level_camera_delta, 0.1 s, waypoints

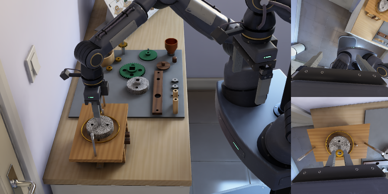R -192 893 986, 0 100 0, 4 0 100, 25. L 211 577 720, 0 100 0, -25 0 97, 110. Base. Camera 1070, -2 65 76, 100 4 0

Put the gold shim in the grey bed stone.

R500512500500501500475 L500500500500500500500 B501500500
